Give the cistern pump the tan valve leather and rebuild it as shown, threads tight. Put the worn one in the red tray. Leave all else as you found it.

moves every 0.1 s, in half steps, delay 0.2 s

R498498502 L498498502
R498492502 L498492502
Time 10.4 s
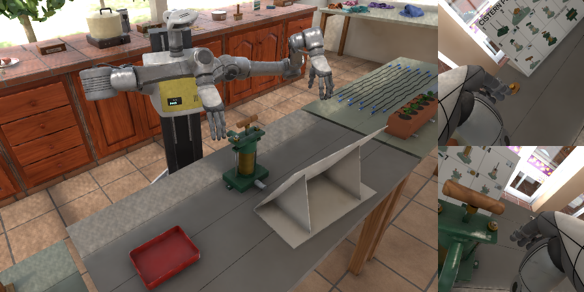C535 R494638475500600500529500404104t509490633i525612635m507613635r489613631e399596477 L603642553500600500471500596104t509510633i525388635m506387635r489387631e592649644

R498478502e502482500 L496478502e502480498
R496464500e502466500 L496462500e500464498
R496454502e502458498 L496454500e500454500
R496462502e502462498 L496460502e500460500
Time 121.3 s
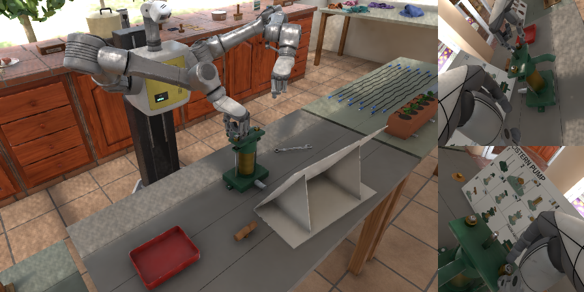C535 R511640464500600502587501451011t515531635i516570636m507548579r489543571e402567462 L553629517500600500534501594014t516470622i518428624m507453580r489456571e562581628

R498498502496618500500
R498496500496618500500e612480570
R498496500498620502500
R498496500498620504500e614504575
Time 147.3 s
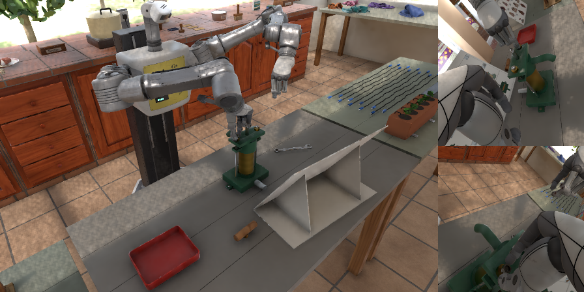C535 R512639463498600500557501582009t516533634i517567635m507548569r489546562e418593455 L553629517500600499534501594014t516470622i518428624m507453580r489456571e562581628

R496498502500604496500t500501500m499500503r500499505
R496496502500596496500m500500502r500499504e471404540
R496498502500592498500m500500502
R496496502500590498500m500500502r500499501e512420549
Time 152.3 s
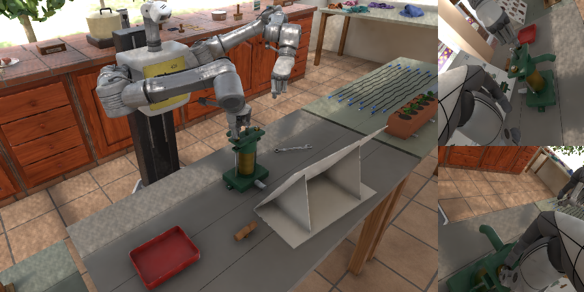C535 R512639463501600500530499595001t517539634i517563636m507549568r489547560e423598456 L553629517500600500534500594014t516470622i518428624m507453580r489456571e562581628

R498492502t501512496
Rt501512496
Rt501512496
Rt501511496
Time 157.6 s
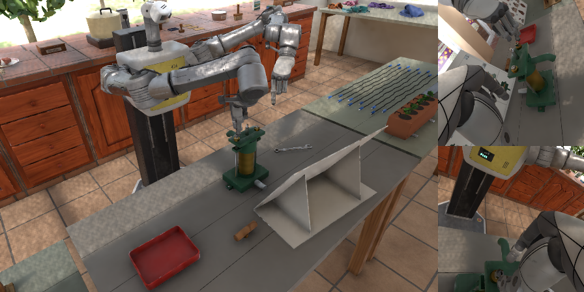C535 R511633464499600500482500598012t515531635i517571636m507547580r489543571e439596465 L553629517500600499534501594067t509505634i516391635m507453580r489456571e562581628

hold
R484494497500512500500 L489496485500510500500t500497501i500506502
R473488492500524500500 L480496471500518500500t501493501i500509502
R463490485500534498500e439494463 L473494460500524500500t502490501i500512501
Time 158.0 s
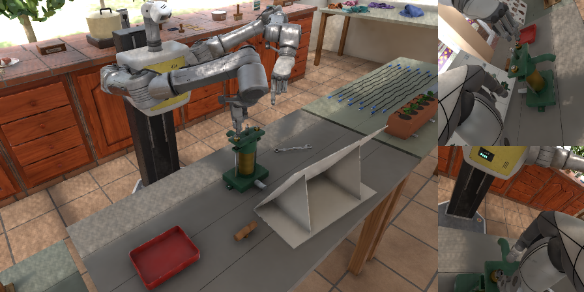C535 R511633464499600500483500599012t515531635i517571636m507547580r489543571e439596465 L553629517500600499534501594073t509510633i516388634m507453580r489456571e562581628

R461494485500538498500e429492463 L473494460500524500500t502489500i500511500
R459494487502542500500e425492466 L473496462500524500500t502491499i500509499
R459494489502542500500 L475496464500524500500t501491500i500508500
R459496487500540500500 L475494462500524500500t502491500i500509500
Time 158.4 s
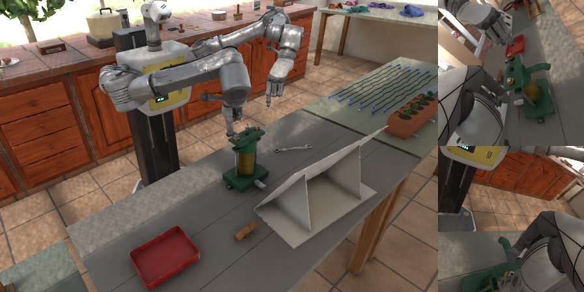C535 R505632461499600499507501600012t515531635i517571636m507547580r489543571e427594458 L548629509499600500549501587054t511498634i516402636m507453580r489456571e563582619

R461496485500540498500 L475494462500524500500t502490500i500510500
R461494485502540498500 L475496462500524500500t502490500i500511500
R459494487502540498500 L475496462500524500500t502490500i500511500
R461496487500540500500e429490491 L475496462500524500500t501491500i500511500
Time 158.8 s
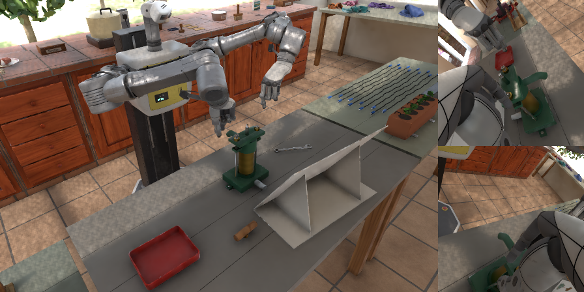C535 R497631458499600500536501593012t515531635i517571636m507547580r489543571e410593453 L543628501499600500564501577037t513486634i516414636m507453580r489456571e563583608

R461496487500540500500e431486495 L475494462500524498500t501493500
R461496489500540500500e434490497 L475494462500524498500t501493500i500506499
R461496489500540498500e432490499 L475494462500524500500i500502500
R461496487500540498500e434488503 L475496462500524500500t500499500i501506499m500500499
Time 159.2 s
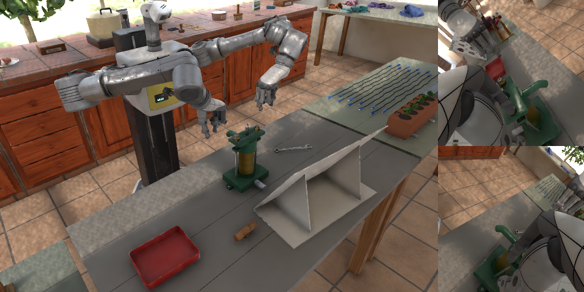C535 R489630455499600500561501579012t515531635i517571636m507547580r489543571e394591451 L538627493500600500576500565020t514476634i516426636m507453580r489456571e561586595

R463494487500540498500 L477498464500524500500i500501500m499500500
R463496489500540500500 L477502464500524500500t500498500i499502500
R461496489500540500500 L479506465500522500500t500496500i499500500m500500501e473510436
R461496489500540500500 L482514473500518498500t501495500
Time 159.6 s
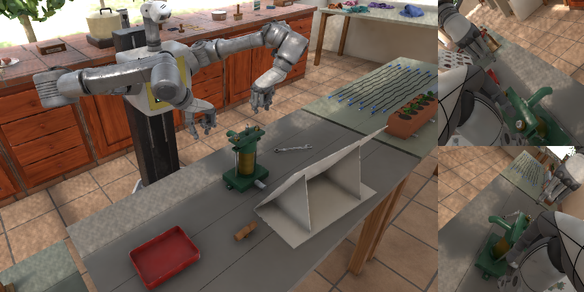C535 R481630452500600500581500558012t515531635i517571636m507547580r489543571e379588452 L534627485500600500586500550016t515474634i517430635m507453580r489456571e557588582

R461494489500540500500 L487520483498512498500i501504499m500500499
R463494491500540500500 L493528492498506500500t500500501i500500501m500499500
R467494490500538500500 L498528500t500499500i500501500
R480496496500524500500 L500520504500502500500t500500501i499499500m500500501
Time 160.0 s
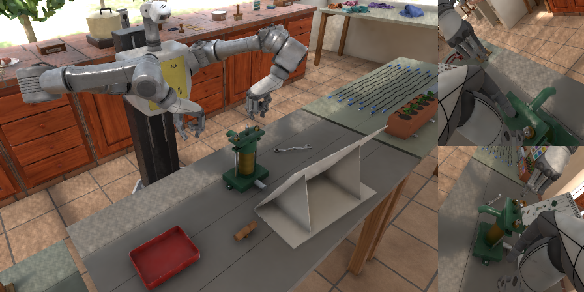C535 R473629449500600500595500532012t515531635i517571636m507547580r489543571e366585454 L530630479500600500592500540010t515469634i517431635m507453580r489456571e553590573

R492498499 Lt500499500
Li500499500
L500498502
R500498504
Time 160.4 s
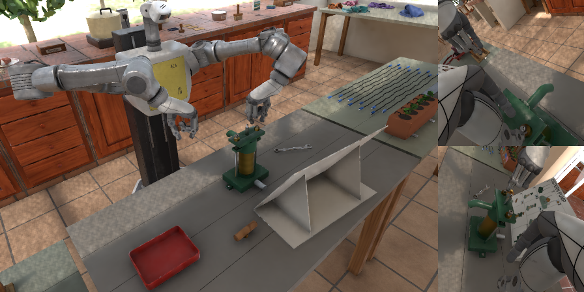C535 R470629448500600501598500518012t515531635i517571636m507547580r489543571e359584457 L530634479500600500592500539011t515469635i516431635m507453580r489456571e554592572

hold
R502498506 L500498506
hold
L502498506
hold
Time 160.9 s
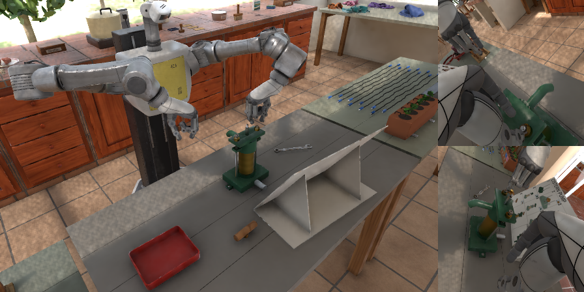C535 R470629448500600500598500518012t515531635i517571636m507547580r489543571e360584457 L530634479500600500592500539011t515468635i517430635m507453581r489456571e554592572

R500496504
hold
L498504504
L498516504500498500500
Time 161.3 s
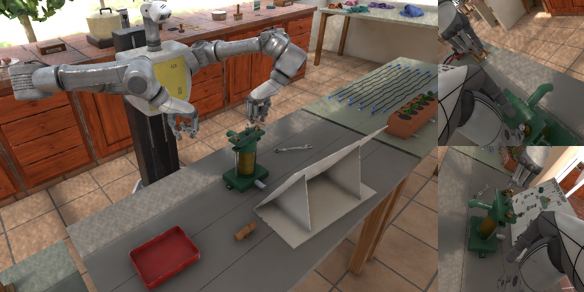C535 R470629448500600500598500518012t515531635i517571636m507547580r489543571e360584456 L530634480500600500592500539011t515468635i517430635m507453581r489456571e554592572

L500528504
L500528504
L500522502
hold
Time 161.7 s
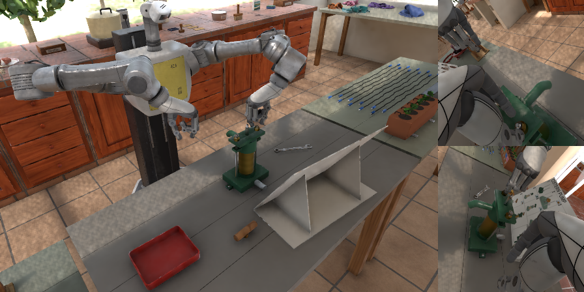C535 R470629448500600500598500518012t515531635i517571636m507547580r489543571e360584456 L530638480500600500592500540011t515468635i517430635m507453581r489456571e555594573

hold
hold
L498498504498498500500t501496500i500502501
Lt501494500i500504501e498496498
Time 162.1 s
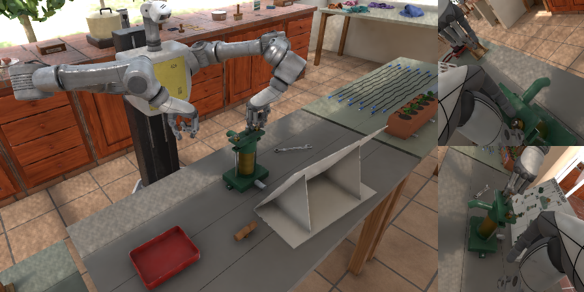C535 R470629448500600500598500518012t515531635i517571636m507547580r489543571e360584456 L530640480500600500592500540011t515468635i517430635m507453581r489456571e555596573

Re506498500 L500498504500500500500t501494500i500505500
L500498502500502500500t501494500i501507500
R500498502 L500498502t500500499i501507500
L500498504500498500500i500505500
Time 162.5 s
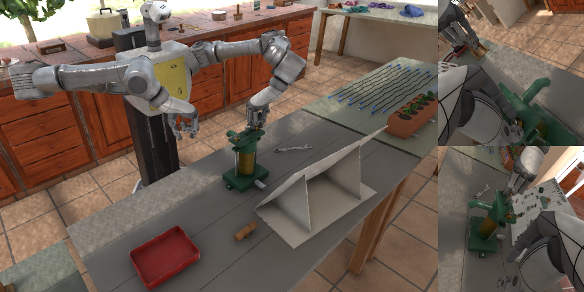C535 R470629448500600501598500518012t515531635i517571636m507547580r489543571e360584457 L530640480500600500592500540004t516464635i517434636m507453580r489456571e555595573

L498498504500490500500t501493498i501506498m500500499
L500500504500480500500t501489497i501508496m500500497r500500498
L500500504500464500500t501487497i501508496m500500496r500500497
L500498504500450500500t501487497i501510497r500500497
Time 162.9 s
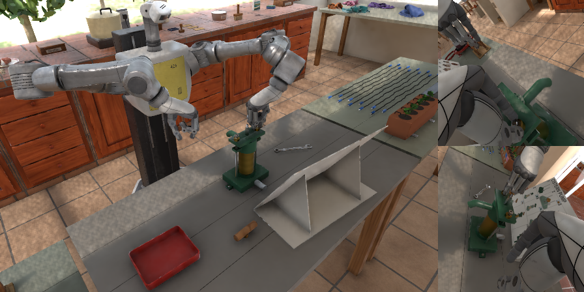C535 R470629448500600501598500518012t515531635i517571636m507547580r489543571e360584457 L530640480500600500590500544002t516463634i517438636m507453580r489456571e556594574

L500498504498426498500t501487496i502511496m500500497r500500497e508452554
L498498502498408498500t501486496i502513496m500500497r500500497
L498498504498402500500t501485496i502514495m500500497r500500497
L498500502498406500500t501485495i502515494m500500497r500499497e466406527
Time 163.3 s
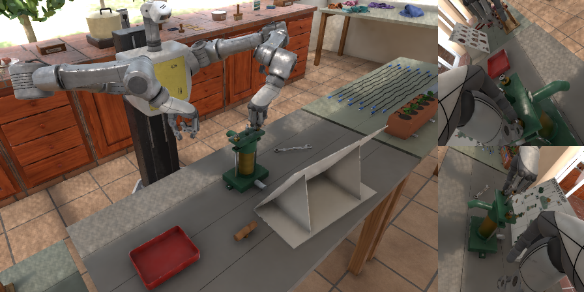C535 R470629448500600501598500518012t515531635i517571636m507547580r489543571e360584457 L531640480501600501564499577000t517461634i517437636m507453576r489456567e558589582

L498500502498408500500t502485495m500500497r500499497
L498498504498410498500t501485495m500500497r500499497e453426494
L498500504498408498500t501485495m500500497
L498500502498402498500t501485495m500500497r500499498
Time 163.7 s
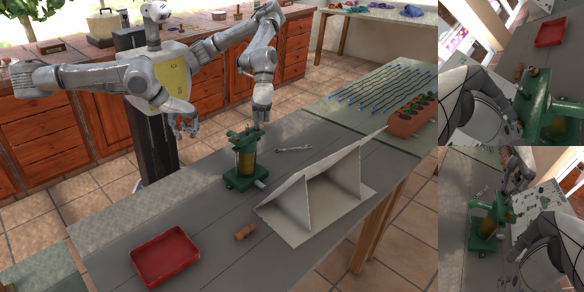C535 R470629448500600501598500518012t515531635i517571636m507547580r489543571e360584457 L531640480500600501502499600000t517461635i517438635m507453572r489455563e552570589

L498498502498396498500t501485495m500499497e449468442
L498500502500394498500t501485495r500499499
L498500500502394498500t501485495e427474417
L498498502502394498500t501485495
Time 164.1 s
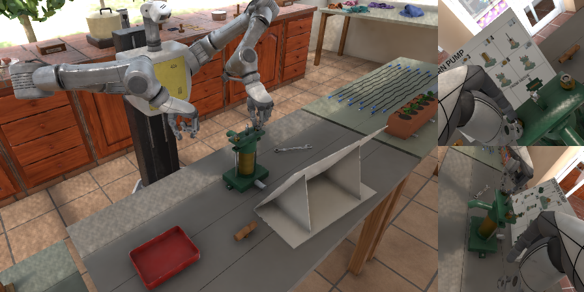C535 R470629448500600500598500518012t515531635i517571636m507547580r489543571e360584457 L531640480499600500437500578000t517461634i517437635m507452568r489454561e543561583

L498498502502394498500t501485495e419492410
L498500502502394498500t501485495
L498498502502394498500t501485495
L498500502504394498500t501485495e423526412
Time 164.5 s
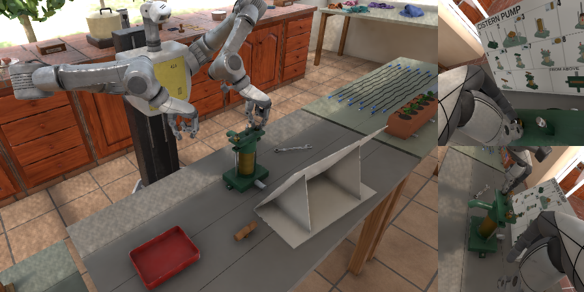C535 R470629448500600500598500518012t515531635i517571636m507547580r489543571e360584457 L531640480499600499401499514001t517461634i517438635m507452568r489454560e529557568

L500500502504396498500t501485495
L498498502502396498500t501485495i502514495
L498500502502414500500t501485495e461556437
L498500502502452500500t501485495
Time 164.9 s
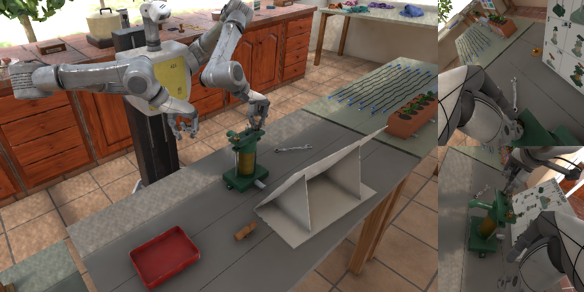C535 R470629448500600500598500518012t515531635i517571636m507547580r489543571e360584457 L531640480500600499418499443001t517461634i517438635m507452568r489454560e515561552

Lt501485495
Lt501485495
Lt501485495
Lt500492498i501508498
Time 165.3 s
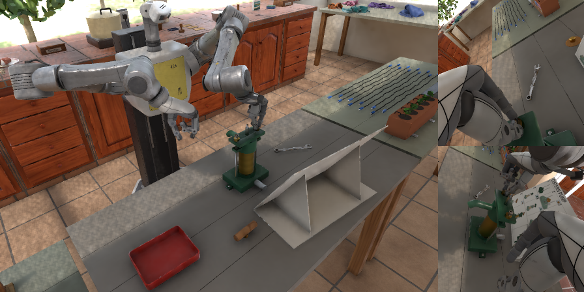C535 R470629448500600500598500518012t515531635i517571636m507547580r489543571e360584457 L530640480500600500439500421000t517461634i517437635m507452568r489454560e510567545

L498500502500498500500t500499500i500501500
Lt500501500i500499500
L500500504500500500500
L500500504500522500500t500501500
L500498504500566500500t500501500i500499500
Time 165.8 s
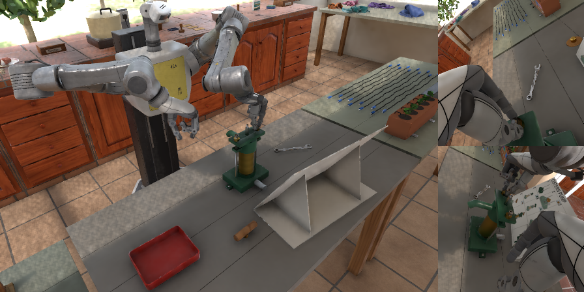C535 R470629448500600500598500518012t515531635i517571636m507547580r489543571e360584457 L530640480500600500440500420002t516462635i517436636m507452568r489454560e509567545

L500498504500602500500t499505500i499496500
L500498504498616500500t499507499i499494499m500501505r500502505e550452572
L500498504498618502500t499507499m500501504r500501506
L500498504498616502500t500502500i500498500m500501508r500501507
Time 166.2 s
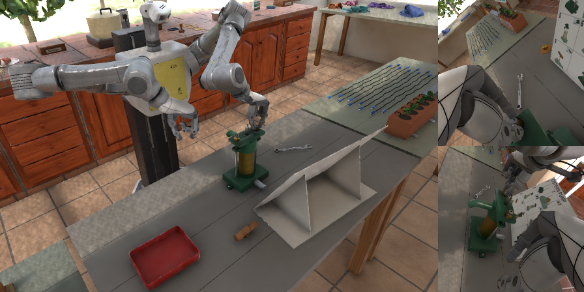C535 R470629448500600501598500518012t515531635i517571636m507547580r489543571e360584457 L530640479500600501413501450005t516464635i517433636m507452568r489454560e514561551

L500498504498618502500r500501506e581494588
L500498504498618500500
L498498506498618502500i500502500m499500502r500501503
L500498506498618502500i500501500m499500502e585536582
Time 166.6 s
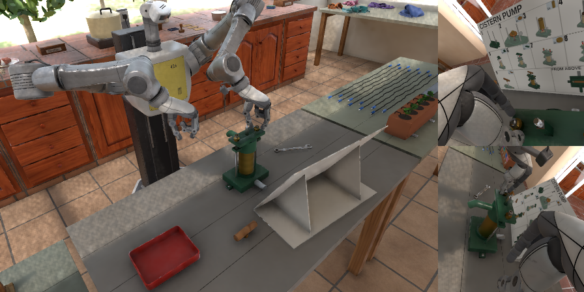C535 R470629448500600501598500518012t515531635i517571636m507547580r489543571e360584457 L530640479500600501405500531012t515469634i516429636m507453575r489456568e528556569

L502498504498612502500m500500502
L502496502496602502500m500500502
L502498502496594504500m500500502
L504498502498590502500e550566518
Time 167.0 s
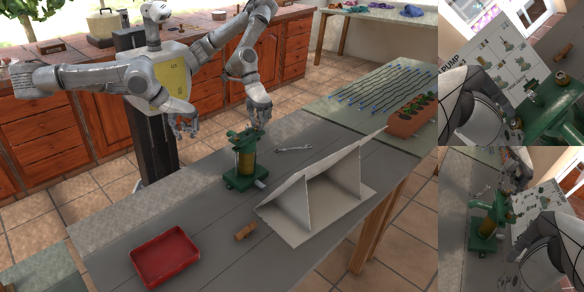C535 R470629448500600500598500518012t515531635i517571636m507547580r489543571e360584457 L530640480501600502459499591011t515469634i517430636m507453578r489457571e543561584

L502498502498590502500e562606503
L502498502500594502500e565642483
L504500504500604504500e545644456
L504500504502612504500
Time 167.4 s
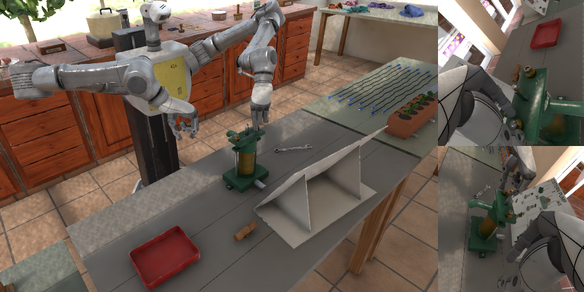C535 R470629448500600500598500518012t515531635i517571636m507547580r489543571e360584457 L530640479502600500523499597011t515469634i517430636m507453580r489457571e554574589

L500498504502616504500
L496498502502618502500
L496500502502620502500e432532373
L496500502502606502500e423508384
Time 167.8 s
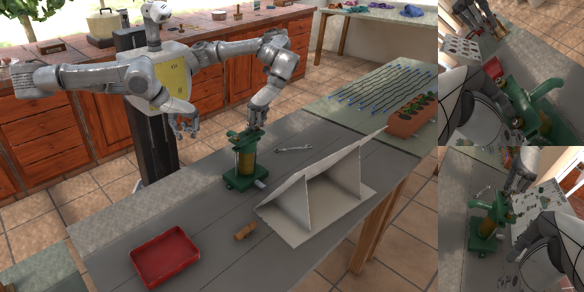C535 R471629448500600500598500518012t515531635i517571636m507547580r489543571e360584457 L531640480501600499584499554011t515469634i517430636m507453580r489457571e558596577

L496498504502562502500
L498498506504522500500
hold
hold
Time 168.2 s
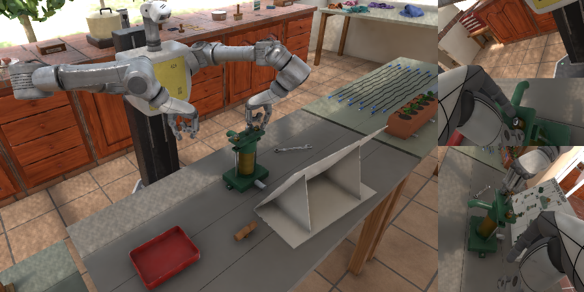C535 R470629448500600501598500518012t515531635i517571636m507547580r489543571e360584457 L530640479499600499599501489011t515469634i517430636m507453580r489457571e547600559

L498500502500500500500
Lt500499500i500501500
Lt501496500i500505500
L500498504500498500500t501495500i500506500
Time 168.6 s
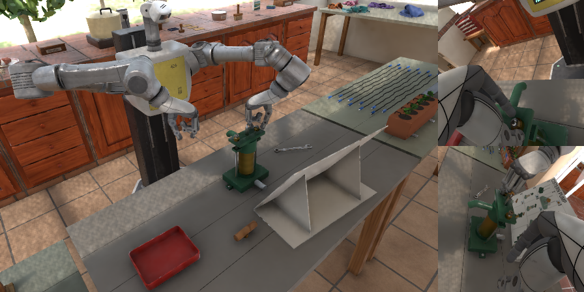C535 R470629448500600500598500518012t515531635i517571636m507547580r489543571e360584457 L530640480500600500599500487011t515469634i517430636m507453580r489457571e546600558

L500498506500500500500t501495500i501506500
L500498504500502500500t501496500i501506500
Lt500501500i501506500
Lt500496498i500505498
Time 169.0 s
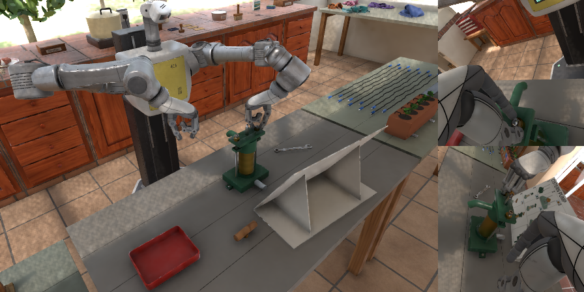C535 R470629448500600500598500518012t515531635i517571636m507547580r489543571e360584457 L530640480500600500599500487004t516464634i517435636m507453580r489457571e546600558

L500500504500492500500t501492498i501507497m500500498r500499498
L500500504500482500500t501491498m500500497r500500497
L500498504500468500500t501489497i501509497m500500496r500500497
L500498506498456500500t501489497i501510497m500500497r500500497e529490542
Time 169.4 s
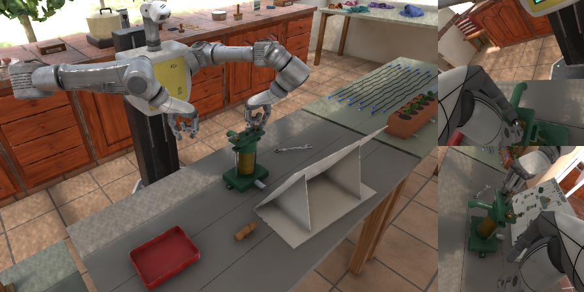C535 R470629448500600501598500518012t515531635i517571636m507547580r489543571e360584457 L530640479500600500599500488002t516464634i517438636m507453580r489457571e546600558

L500498504498434500500t501488496i502511496m500500497r500500497
L500498504498410500500t501487496i502512496m500500497r500500497
L500498506498394500500t501486496i502513496m500500497r500500497e544464597
L500498506498390500500t501485495i502514495m500500497r500499497
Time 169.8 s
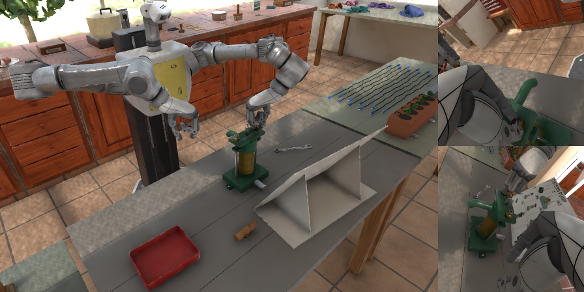C535 R470629448500600501598500518012t515531635i517571636m507547580r489543571e360584457 L530640479501600500598499520001t516463634i517438635m507453575r489456567e552598567

L500498504498392500500t501485495m500500497r500499497
L498498504496396500500t501486495m500500497e490418557
L498498504496402500500t501486496m500500497r500499498e473406536
L498498504496406500500t501485495m500499497
